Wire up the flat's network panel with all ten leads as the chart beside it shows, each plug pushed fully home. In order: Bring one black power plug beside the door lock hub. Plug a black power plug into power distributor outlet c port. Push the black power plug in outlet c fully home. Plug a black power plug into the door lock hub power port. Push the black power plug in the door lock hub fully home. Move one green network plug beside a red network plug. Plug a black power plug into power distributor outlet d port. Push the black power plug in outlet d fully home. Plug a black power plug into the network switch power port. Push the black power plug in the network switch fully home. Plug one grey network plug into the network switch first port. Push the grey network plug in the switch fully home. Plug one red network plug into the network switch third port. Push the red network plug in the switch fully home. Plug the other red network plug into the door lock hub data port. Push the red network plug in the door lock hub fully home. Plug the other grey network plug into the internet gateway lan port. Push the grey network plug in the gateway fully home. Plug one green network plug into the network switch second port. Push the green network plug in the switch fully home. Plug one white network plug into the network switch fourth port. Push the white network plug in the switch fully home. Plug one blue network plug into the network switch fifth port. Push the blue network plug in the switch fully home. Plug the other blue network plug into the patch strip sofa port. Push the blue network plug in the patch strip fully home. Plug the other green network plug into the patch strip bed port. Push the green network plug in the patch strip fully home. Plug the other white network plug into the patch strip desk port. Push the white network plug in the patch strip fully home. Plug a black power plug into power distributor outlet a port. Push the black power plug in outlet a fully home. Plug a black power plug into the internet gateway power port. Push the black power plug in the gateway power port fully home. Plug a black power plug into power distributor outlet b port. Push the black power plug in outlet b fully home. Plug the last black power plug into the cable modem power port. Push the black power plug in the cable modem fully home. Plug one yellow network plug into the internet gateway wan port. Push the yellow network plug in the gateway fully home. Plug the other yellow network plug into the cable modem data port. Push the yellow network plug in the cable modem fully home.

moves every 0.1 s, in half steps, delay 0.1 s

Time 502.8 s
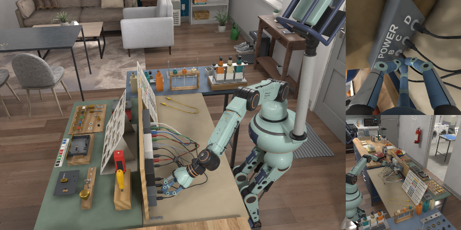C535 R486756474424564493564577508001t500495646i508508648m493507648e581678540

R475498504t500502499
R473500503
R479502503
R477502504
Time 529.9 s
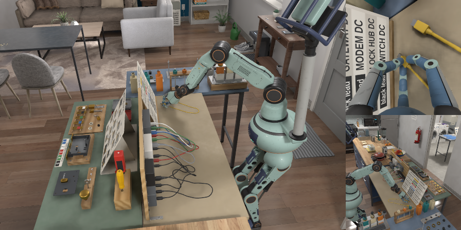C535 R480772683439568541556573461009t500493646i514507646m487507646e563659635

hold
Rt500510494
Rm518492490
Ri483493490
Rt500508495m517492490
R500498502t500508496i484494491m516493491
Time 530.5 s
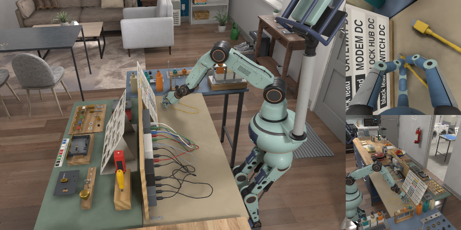C535 R480772683439568541556573461006t500495645i514506646m488505646e563659635

R500494502t500507496
R500490500m516494491
R500484500
R500476500t500506497i485495492
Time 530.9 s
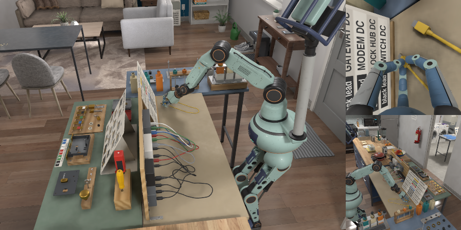C535 R480771683439568541556573461006t500495645i514506646m488505646e564658635

R502470498
R514472490500500498500
R526474478501498496500
R545472461499498494500
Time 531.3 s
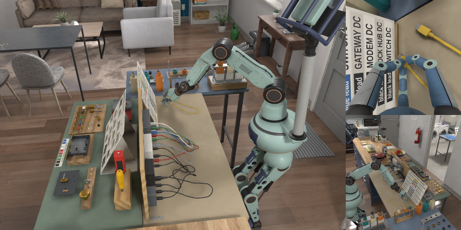C535 R482766682440568541556573461006t500495645i514506646m488506646e566653633

R560470447499498492500t500505497m516495492
R573470429500496490500
R581476417500494486500
R583482409501494484500i484496491
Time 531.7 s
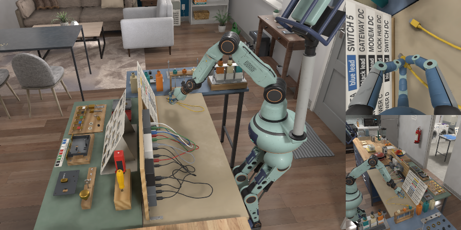C535 R494759670443572540561570463006t500495645i514506646m488506646e574642626

R582486402501492484500
R578488398501488484500
R575490395503486484500i484496492m516495491
R571492392503482484500t500504498
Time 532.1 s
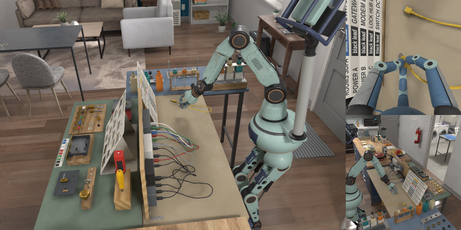C535 R514755646449578537572562469006t500495644i513506645m488506646e587629613

R566494389502480486500m517495491
R560494387504476487500
R556494384504474487500
R551494381504472489500m516496491
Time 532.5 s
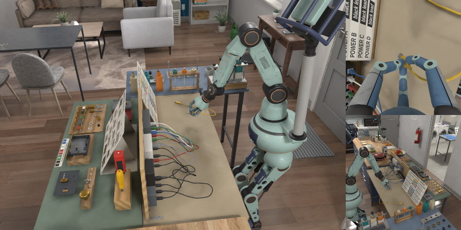C535 R528754622451581532581556484006t500495645i513507646m488506646e596623603

R547492378502468490500
R544492376501468492500
R540490375501466492500
R536490374501466494500m517495491
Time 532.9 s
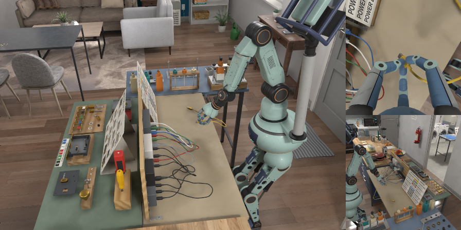C535 R538752599450583524586551502006t500495644i513507646m488506646e602621597

R534488374501466496500t500503498
R531486376498468498500t500503499i483496491
R530482373496470499500
R526480375496472499500
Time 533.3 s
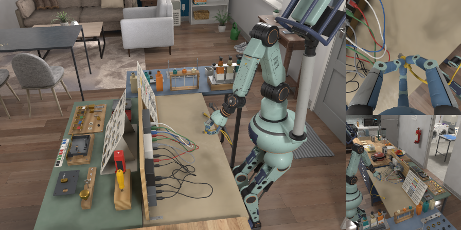C535 R546749568447584511583549526006t500495645i513507646m488506646e609619589

R520476374494474501500
R513472374491476503500
R505468377489480504500m517496491
R491462377487484506500
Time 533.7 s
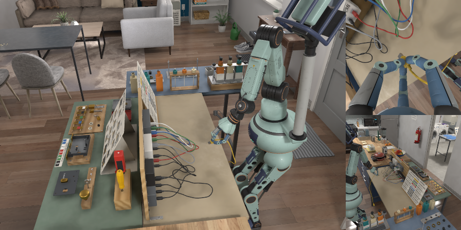C535 R550744544445584500577551538006t500495645i513507646m488506646e611620585

R475454384485490507500t500502499
R450446400484498509500
R427440418482504511500
R408440444482510511500
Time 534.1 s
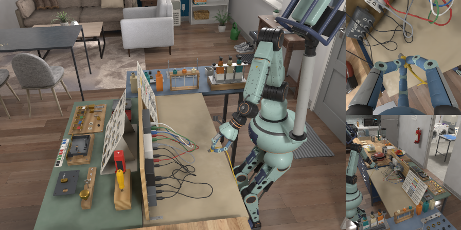C535 R542733517440579487571560536006t500495645i513507646m488507646e610622578

R393442461484514511500
R384450476486516512500
R379458485488518512500
R380476492490516512500
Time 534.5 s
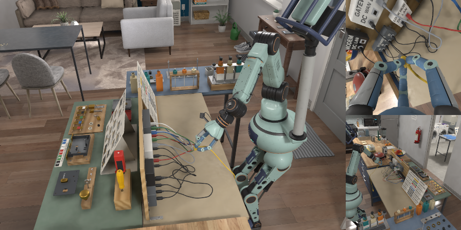C535 R521722510434573485570568523006t500495645i513507646m488507646e605625575

R379490495490516510500
R397504497492514509500
R417516498495510507500m518496491
R438520497497508506500
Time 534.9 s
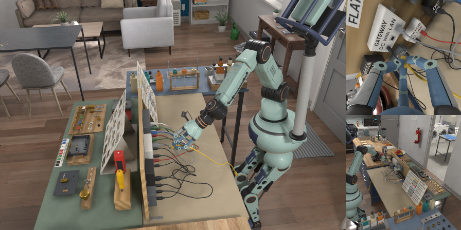C535 R496719508428568489567573510006t500495645i513507646m488507646e594633570

R456518497
R464518498499504504500
R472516499m518496490
R484510499
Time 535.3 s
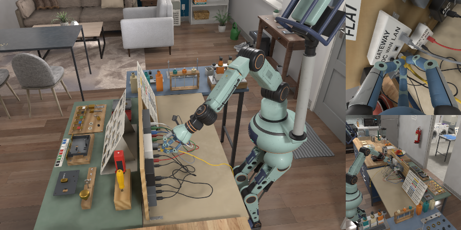C535 R485723508425566491566575507006t500495645i513507646m488507646e587641566

hold
hold
hold
hold
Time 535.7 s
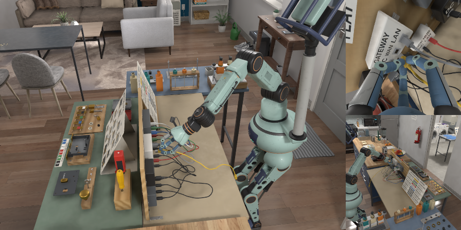C535 R483725507425566491565576506006t500495645i513507646m488507646e586642565

hold
hold
hold
hold
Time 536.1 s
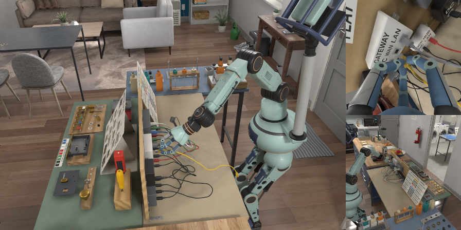C535 R483725507425565491565576506006t500495645i513507646m488507646e586642565

hold
hold
hold
hold
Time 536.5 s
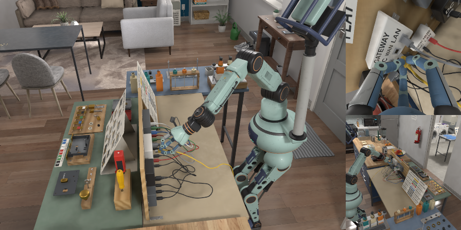C535 R483725507425565491565576506006t500495645i513507646m488507646e586642565

hold
hold
hold
hold
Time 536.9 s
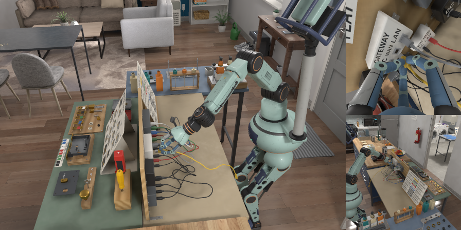C535 R483725507425565491565576506006t500495645i513507646m488507646e586642565

hold
hold
hold
hold
